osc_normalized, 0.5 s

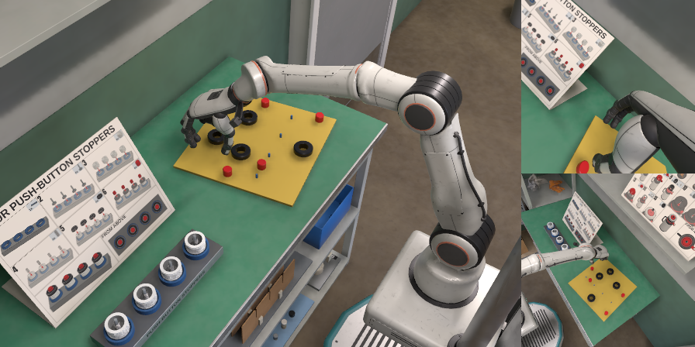R 744 55 115, 2 1 -100, 98 21 2, 69, tips 21 21 177, 34 111 178, 9 112 178, -14 57 94, -30 56 84. Base. Camera 15 884 1201, 38 -56 -74, -83 -56 0

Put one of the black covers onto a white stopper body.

[0.336, -0.576, -0.161, 0.004, 0.004, 0.096, -0.01, 0.000, 0.000, 0.000, 0.000, 0.000, 0.000, 0.000, 0.000, 0.000, 0.000, 0.000, 0.000, 0.000, 0.000, 0.000, 0.000, 0.000, 0.000]
